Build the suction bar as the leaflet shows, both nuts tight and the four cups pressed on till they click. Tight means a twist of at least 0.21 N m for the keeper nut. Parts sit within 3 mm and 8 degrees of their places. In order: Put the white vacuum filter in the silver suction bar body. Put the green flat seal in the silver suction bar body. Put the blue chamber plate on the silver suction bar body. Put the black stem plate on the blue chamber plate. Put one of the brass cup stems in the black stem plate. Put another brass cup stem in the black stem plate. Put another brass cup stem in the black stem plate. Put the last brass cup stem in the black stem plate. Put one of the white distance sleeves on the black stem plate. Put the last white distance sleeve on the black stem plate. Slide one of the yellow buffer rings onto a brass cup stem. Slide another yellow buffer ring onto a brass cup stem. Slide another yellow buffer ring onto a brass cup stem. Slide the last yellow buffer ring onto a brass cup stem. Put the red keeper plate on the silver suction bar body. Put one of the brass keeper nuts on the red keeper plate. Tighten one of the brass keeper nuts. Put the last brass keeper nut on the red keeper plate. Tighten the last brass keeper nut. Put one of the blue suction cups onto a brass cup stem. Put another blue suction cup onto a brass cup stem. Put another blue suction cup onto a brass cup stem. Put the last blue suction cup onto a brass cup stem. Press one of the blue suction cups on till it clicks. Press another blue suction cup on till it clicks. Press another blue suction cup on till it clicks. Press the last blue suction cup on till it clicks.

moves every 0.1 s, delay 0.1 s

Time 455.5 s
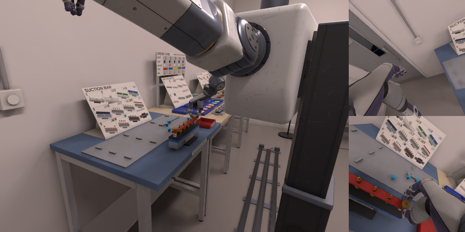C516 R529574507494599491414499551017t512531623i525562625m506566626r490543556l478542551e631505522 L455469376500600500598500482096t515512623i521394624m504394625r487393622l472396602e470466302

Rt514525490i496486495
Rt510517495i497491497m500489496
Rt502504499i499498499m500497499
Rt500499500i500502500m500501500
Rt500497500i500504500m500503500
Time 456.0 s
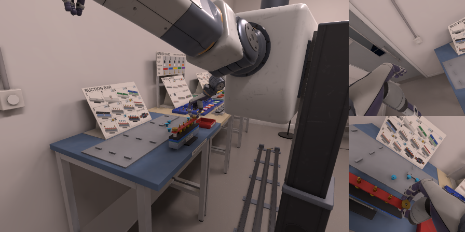C516 R529574507494599491414500551019t511530624i524562625m506566626r490543556l478542551e631505522 L455470376500600500598500482096t515512623i521394624m504394625r487393622l472396602e470466302

Rt501494500i500508500m500506500r500499501l500500501
Rt503490500i500510499m500509499r500498504l501498503
Ri499508500m500505500r500499503l501497504
Rt503496501i499503500m500501500r500499506l500499504
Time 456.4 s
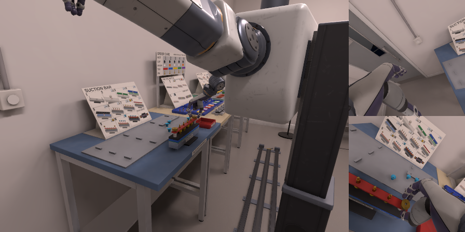C516 R529574508494599491414500551032t512524624i525570625m506573626r490542557l478542552e631505522 L455470376500600500598500482096t515512623i521394624m504394625r487393622l472396602e470466302

Rl500499502
Rl500500502
Rr500500502
Rr500500502l500500502
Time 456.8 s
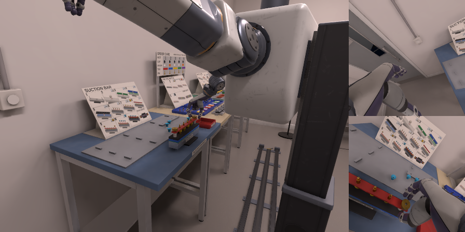C516 R529574508494599491414500551039t515520625i524574625m506574626r490541564l478540557e631505522 L455470376500600500598500482096t515512623i521394624m504394625r487393622l472396602e470466302

Rr500500502
Rt500498500i500502500m500502500l501500502
R499494498t500497500i500503500r500499501
R497485495500499500500
R490483484501498500500i500501500
R482488469502497499500
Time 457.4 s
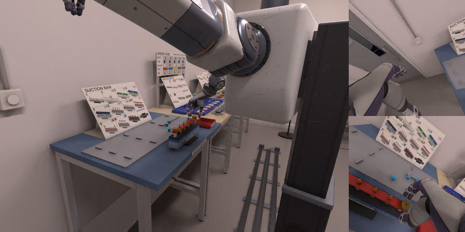C516 R529572507494599491414500551043t515518625i524576625m506576626r490540566l479540559e631505522 L455470376500600500598500482096t515512623i521394624m504394625r487393622l472396602e470466302

R476495458502497498500
R473497455502496498500e451515510
R473498454502496498500e444514507
R473497453503496499500e441515504
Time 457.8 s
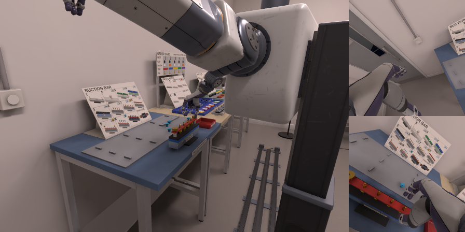C516 R521568492496600493412500547044t515517625i524576625m506576626r490540566l479540559e617510525 L455470376500600500598500482096t515512623i521394624m504394625r487393622l472396602e470466302

R474497453503496499500e439516499
R474497453503496499500e438516494
R474497455502496498500e439513490
R474497456502497498500e440512486
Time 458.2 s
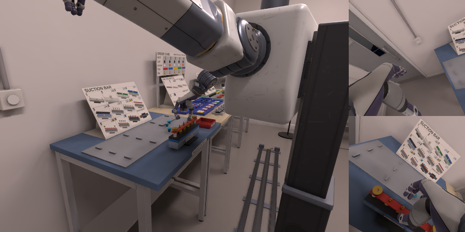C516 R511567473498600497409499542044t515517625i524576625m506576626r490540566l479540559e592516525 L455469376500600500598500482096t515512623i521394624m504394625r487393622l472396602e470466302

R479500463502497499500e451509485
R485504474
R492506486501499500500
hold
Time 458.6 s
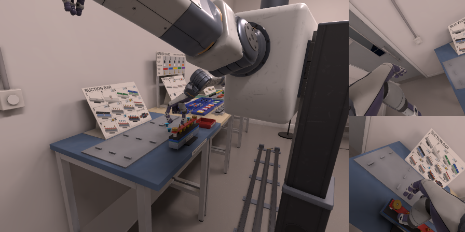C516 R502567458500600500408500539044t515517625i524576625m506576626r490540566l479540559e573520519 L455470375500600500598500482096t515512623i521394624m504394625r487393622l472396602e470466302

R500501499
hold
hold
R501512501494483501500t500502499m500498499
